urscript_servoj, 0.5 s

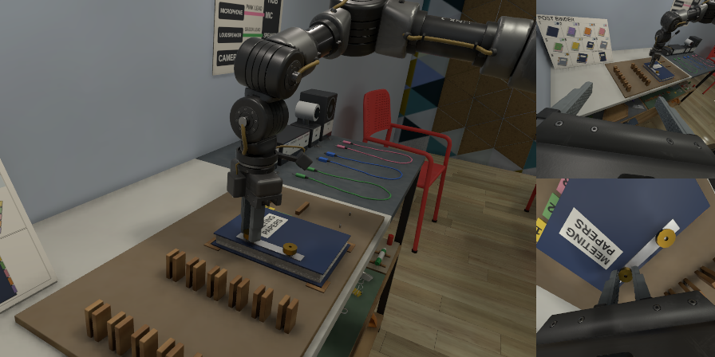R joints 97 19 -113 88 -70 8 120, 562 -174 61, -1 -1 -100, -63 78 0, 22. L joints -34 62 72 140 -60 27 -96, 357 377 308, 62 -70 -37, -77 -64 -7, 110. Torso joints 726. Base. Camera 448 435 419, 14 -91 -38, -98 -19 9
servoj([1.6910, 0.3301, -1.9732, 1.5273, -1.2206, 0.1311, 2.0909]) # right
rq_move(203) # right
servoj([-0.5858, 1.0765, 1.2534, 2.4401, -1.0513, 0.4719, -1.6669]) # left
rq_move(0) # left
set_torso([0.726])
set_base([0.000, 0.000, 0.0000])

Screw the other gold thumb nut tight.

servoj([1.6708, 0.3360, -1.9388, 1.5164, -1.2474, 0.1186, 2.7038]) # right
rq_move(168) # right
servoj([-0.5871, 1.0741, 1.2511, 2.4400, -1.0509, 0.4708, -1.6703]) # left
set_base([0.000, 0.000, 0.0005])
